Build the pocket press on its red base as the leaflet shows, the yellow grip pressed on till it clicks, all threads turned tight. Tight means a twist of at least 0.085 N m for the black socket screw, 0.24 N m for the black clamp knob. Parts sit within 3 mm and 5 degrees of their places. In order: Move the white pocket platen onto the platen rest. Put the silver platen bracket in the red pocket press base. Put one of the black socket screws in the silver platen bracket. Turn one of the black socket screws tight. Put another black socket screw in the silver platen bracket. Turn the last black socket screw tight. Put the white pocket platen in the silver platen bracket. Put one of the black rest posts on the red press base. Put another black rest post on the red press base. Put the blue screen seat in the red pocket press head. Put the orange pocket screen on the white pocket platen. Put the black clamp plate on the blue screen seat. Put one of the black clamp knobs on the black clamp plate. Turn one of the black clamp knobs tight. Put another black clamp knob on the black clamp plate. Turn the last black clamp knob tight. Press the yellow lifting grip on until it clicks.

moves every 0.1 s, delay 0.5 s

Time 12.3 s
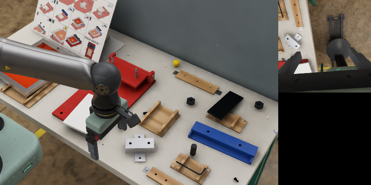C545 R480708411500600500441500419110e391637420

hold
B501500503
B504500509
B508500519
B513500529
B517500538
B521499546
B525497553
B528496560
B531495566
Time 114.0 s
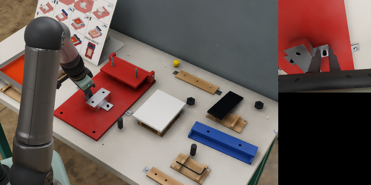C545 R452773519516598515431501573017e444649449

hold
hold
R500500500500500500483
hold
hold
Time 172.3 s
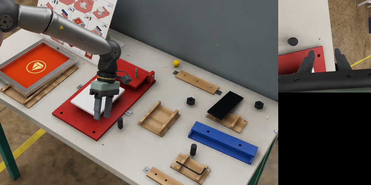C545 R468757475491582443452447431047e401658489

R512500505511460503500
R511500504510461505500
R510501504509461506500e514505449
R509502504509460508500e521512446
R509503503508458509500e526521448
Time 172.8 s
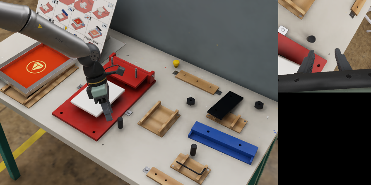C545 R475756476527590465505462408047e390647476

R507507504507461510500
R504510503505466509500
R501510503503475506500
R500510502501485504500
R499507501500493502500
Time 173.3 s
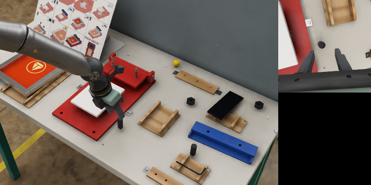C545 R481756479528596509577484438047e395648452

hold
hold
hold
R501504500
R501508502
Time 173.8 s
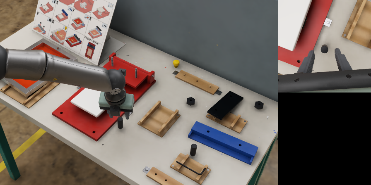C545 R483761481504597525599499487047e407660437

R501513503
R500516503
R500516503
R500514502
R500509501
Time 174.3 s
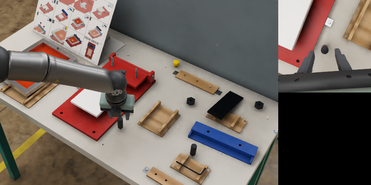C545 R483762481503597526599500489047e408661436

R500505500
R500502500
hold
hold
R500500500500500500460
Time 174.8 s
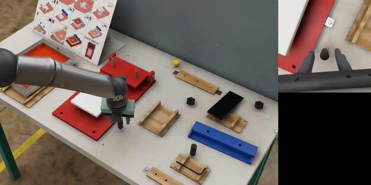C545 R483770482503597526599500489047e412664437

R501500500500500500460
R501500500500500500465
R500500500
hold
hold
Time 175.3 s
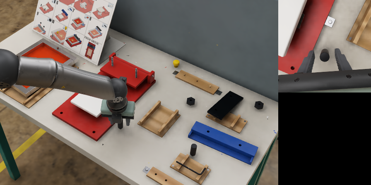C545 R483771482503597526599500489047e412665437

R498490500
R493481498
R474475493
R456476488500499501500
R449486486
R454500487
R471510492
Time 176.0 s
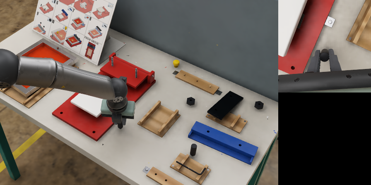C545 R483770482503597526599500489018e412664437

R488513497
R498510499
hold
hold
hold
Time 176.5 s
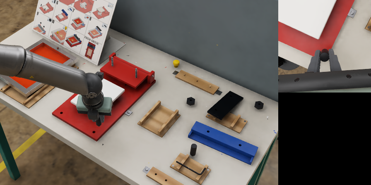C545 R465761477503597525599500489018e394650435

R501501500
R501503500
R501505500501500499500
R500507501
R500509501
R500510500
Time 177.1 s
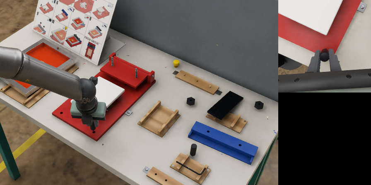C545 R459765476502597525599500490018e394650434

R500508499
R500506500
hold
hold
hold
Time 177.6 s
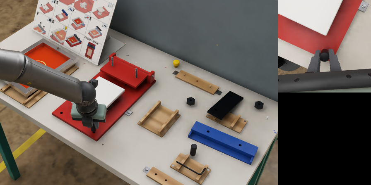C545 R460768476503596526599500490018e396652433

R500500500500500500514
hold
hold
hold
hold
hold
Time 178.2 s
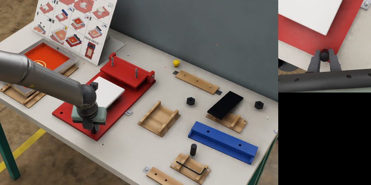C545 R460771476503596526599500490018e397653433

R500488500
R500476500
R500471500
R500474500
R500484500
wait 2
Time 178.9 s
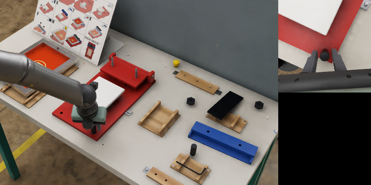C545 R460769476503596526599500490032e396652433

hold
B501499500
B503496500
B507488500
B513480500
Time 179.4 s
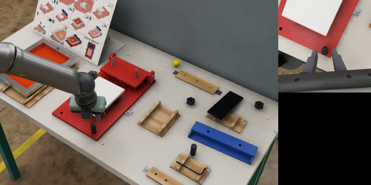C545 R460759476503596526599500490032e390648435

B519472500
B522464500
B526457501
B530453501
B532449500
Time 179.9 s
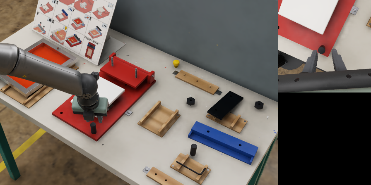C545 R463759474503596526599499490032e392648433

B534446500
B535444500
B535443501
B535444501
B534446500
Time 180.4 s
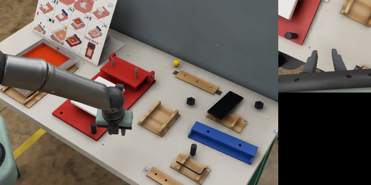C545 R484759459503596526599500490032e412648420

B532449500
B529453500
B525459500
B521465500
B517472501
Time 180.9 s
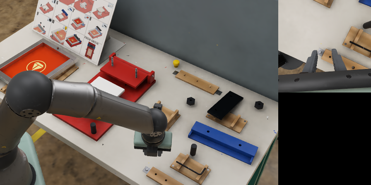C545 R511759439503596526599500490032e441648398

B513480501
B508489500
hold
hold
hold
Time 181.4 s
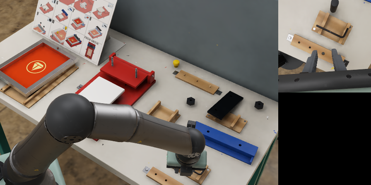C545 R535759422503596526599500490032e465648381

hold
hold
R501499507499501500500
R503497516497503500504
R506495530494506501500
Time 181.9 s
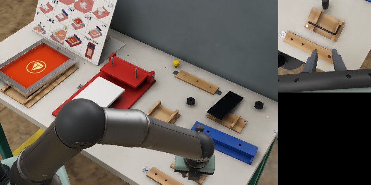C545 R540759419503596526600500490032e471648377

R509494541491509502508
R510496548489512503500
R509499549487513503500
R508506543489511503500
R506512535492509502500
R504514519496505501500
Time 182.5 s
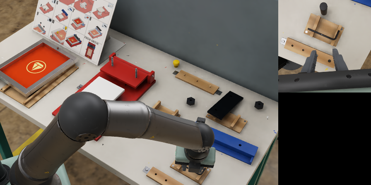C545 R541758424504597523599500487036e472647384

R501512507
R500507500500501500500
hold
hold
hold
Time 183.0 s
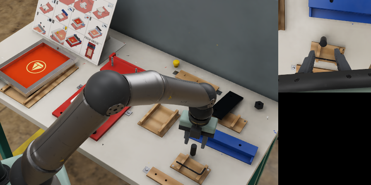C545 R546759449500600501594500465044e483653405

R500505500
R500510501
R500516501
R500518500
R500515500500499500500
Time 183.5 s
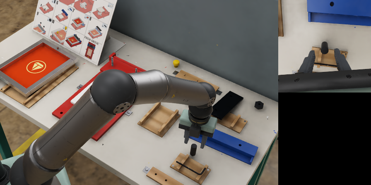C545 R547762451500600500593500463044e485655406

R500510500
hold
hold
hold
R500500500500500500460
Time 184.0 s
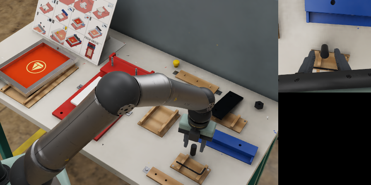C545 R547769451500600500593500463044e488657407

R500500500500500500460
R500500500500500500468
hold
hold
hold
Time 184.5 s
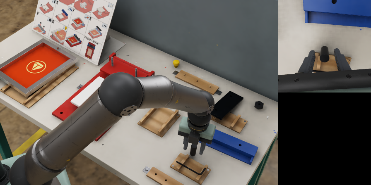C545 R547771451500600500593500464044e489658408

R500491500
R497480501
R486467506
R473460511
R458464516
R448475521
R443485523
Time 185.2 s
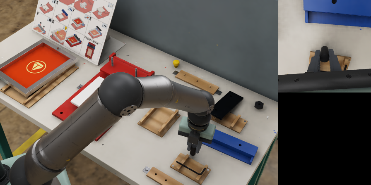C545 R547770451500600500593500464018e488657407

R440492523
R440496524
R440499524
R440500524
R440500524
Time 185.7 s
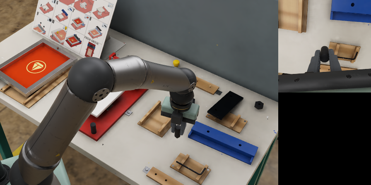C545 R529752458501600500593499464018e471645408

R440500524
R441500523
R440500524
R440501524
R440502524
